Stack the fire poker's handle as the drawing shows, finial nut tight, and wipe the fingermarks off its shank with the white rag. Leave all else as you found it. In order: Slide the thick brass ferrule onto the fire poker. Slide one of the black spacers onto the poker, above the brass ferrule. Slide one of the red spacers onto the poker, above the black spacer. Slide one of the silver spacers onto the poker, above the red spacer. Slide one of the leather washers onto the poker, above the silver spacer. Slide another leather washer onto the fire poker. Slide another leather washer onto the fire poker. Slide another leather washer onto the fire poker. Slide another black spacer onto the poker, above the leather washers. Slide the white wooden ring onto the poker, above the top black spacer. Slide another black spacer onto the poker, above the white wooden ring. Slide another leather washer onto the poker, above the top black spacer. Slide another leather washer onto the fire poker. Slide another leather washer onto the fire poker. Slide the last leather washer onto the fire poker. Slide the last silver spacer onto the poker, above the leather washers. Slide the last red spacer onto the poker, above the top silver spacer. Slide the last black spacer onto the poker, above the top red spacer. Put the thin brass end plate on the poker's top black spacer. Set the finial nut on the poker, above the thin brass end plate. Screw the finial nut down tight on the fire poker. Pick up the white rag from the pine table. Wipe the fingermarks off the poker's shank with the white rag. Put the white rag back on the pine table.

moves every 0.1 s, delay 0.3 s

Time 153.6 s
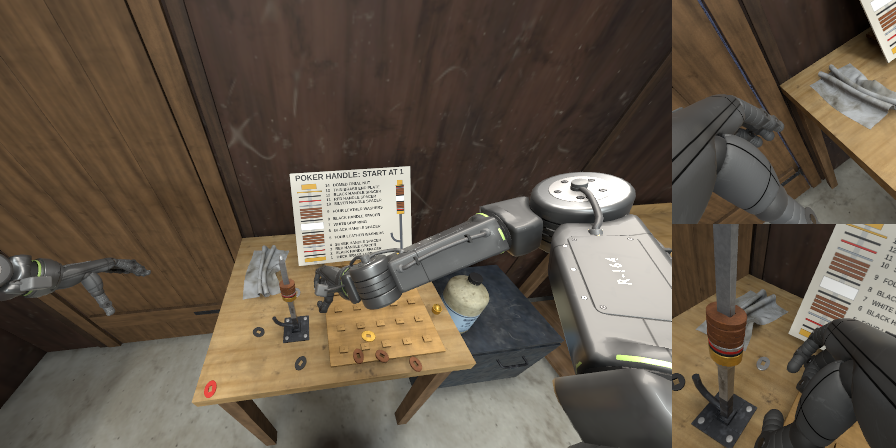C539 R490614325457589487474501597023t513514590i513564591m505537562r491535555l482533550e585546312 L385605325534594498494500400081t513510603i518411604m503410605r489410602l476412586e370551230

R469542473501471501500e462522518
R468542474501474500500e459521518
R474540479501480500500e463526513
R481535484501487500500e472526508
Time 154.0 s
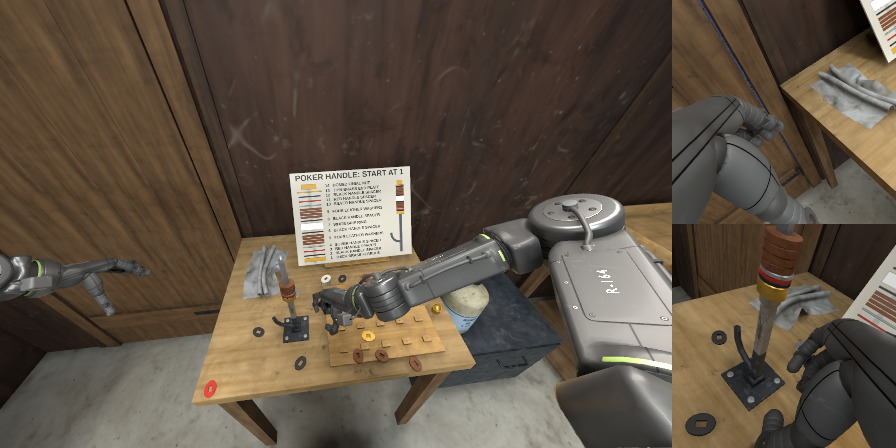C539 R490628318463590475442499582023t513514590i513564591m505537562r491534555l482533550e586554312 L385605325534594498494500400081t513510603i518411604m503410605r489410602l476412586e370551230

R489528490501493501500e484524503
R494519494
R498511497
R500505498500500500500
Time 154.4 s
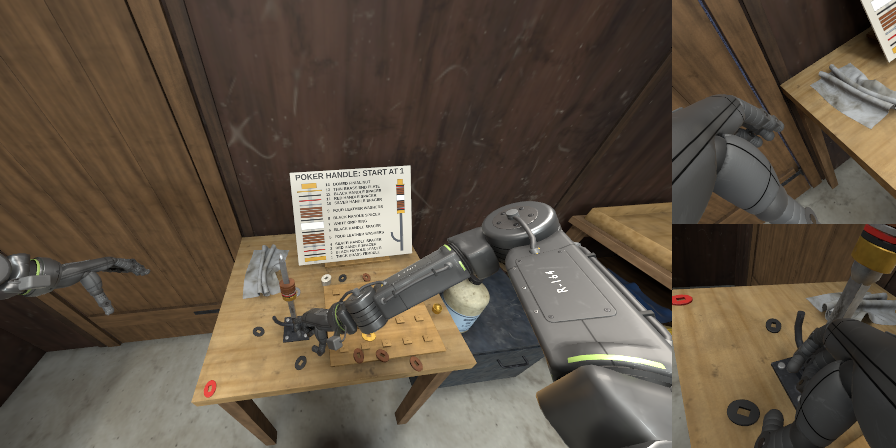C539 R481641310470590467424498565023t513514590i513564591m505537562r491534555l482533550e575561317 L385604325534594498494500400081t513510603i518411604m503410605r489410602l476412586e371551229

hold
hold
hold
hold
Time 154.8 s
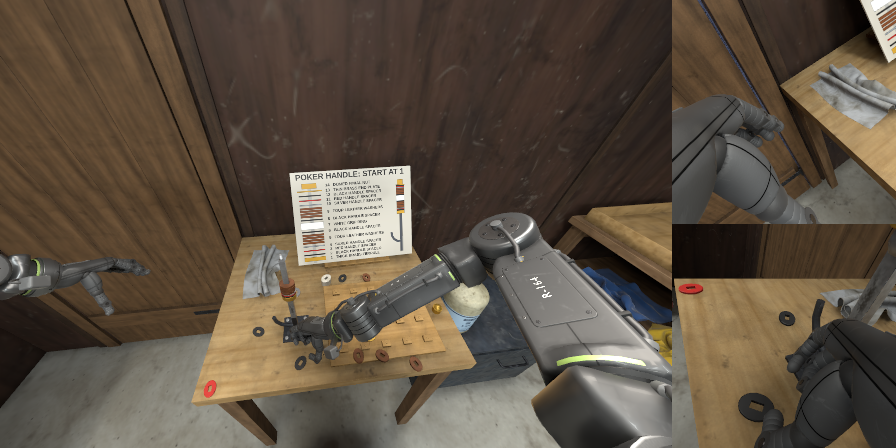C539 R479646309471590467422498563023t513514590i513564591m505537562r491534555l482533550e572566317 L385604325534594498494500400081t513510603i518411604m503410605r489410602l476412586e371551230

Re507508497
Re512518493
Re518528488
Re520533485
Re519537482
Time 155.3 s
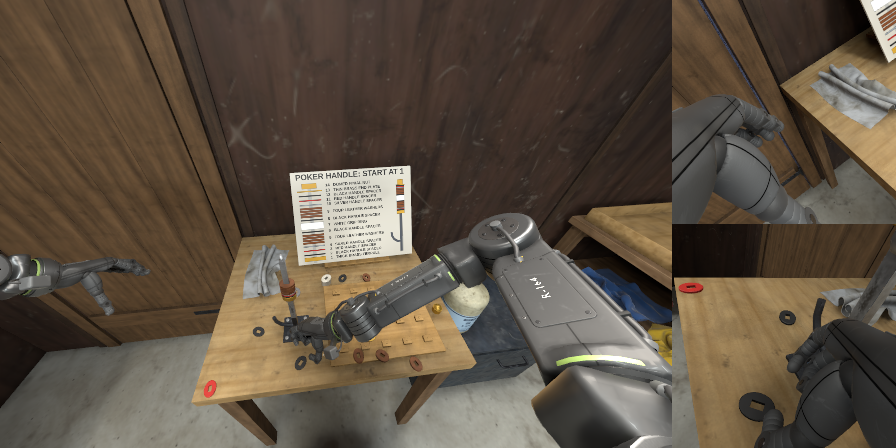C539 R479646309471590467422498563023t513514590i513564591m505537562r491534555l482533550e573566317 L385604325534594498494500400081t513510603i518411604m503410605r489410602l476412586e371551230

R501500499e519540479
Re517542476
hold
R502500500
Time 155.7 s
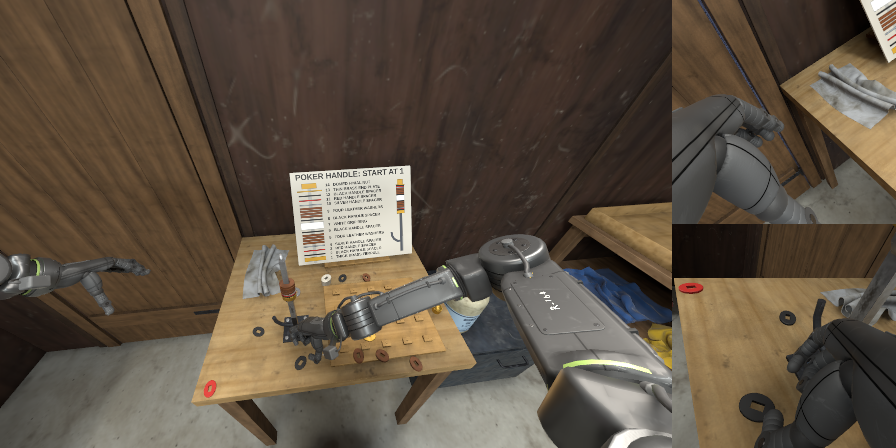C539 R479646309471590467422498563023t513514590i513564591m505537562r491534555l482533550e578575312 L385604325534594498494500400081t513510603i518411604m503410605r489410602l476412586e370551230

hold
hold
hold
hold
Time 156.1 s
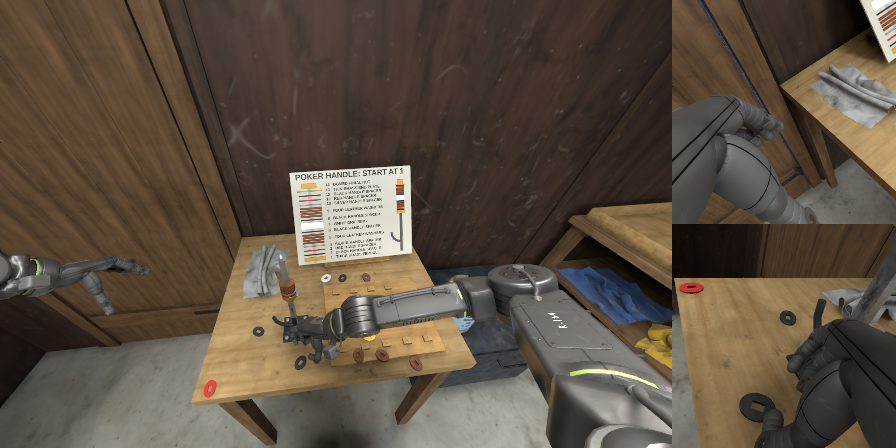C539 R479646309471590467422498563023t513514590i513564591m505537562r491534555l482533550e582585307 L385604325534594498494500400081t513510603i518411604m503410605r489410602l476412586e370551230

R501502498
R500505497
R499510495
R498514494500501500500
R497517493
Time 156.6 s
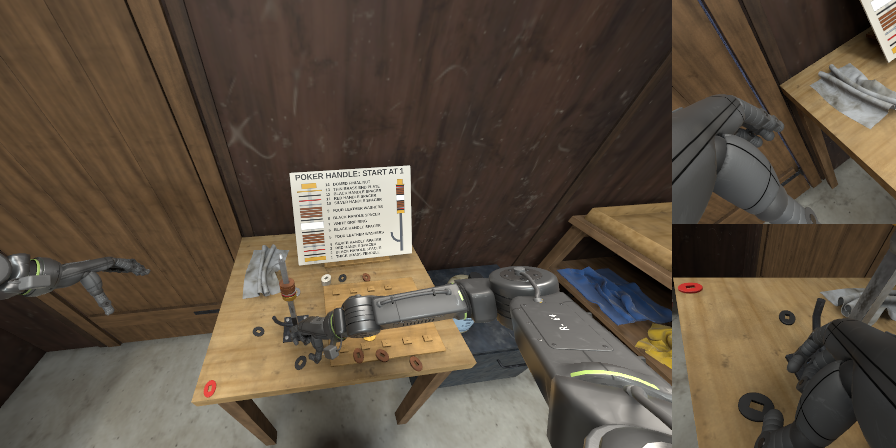C539 R479646309471590467422498563023t513514590i513564591m505537562r491534555l482533550e583586306 L385604325534594498494500400081t513510603i518411604m503410605r489410602l476412586e371551230

R496518492
R496516493
R497513495
R498508496
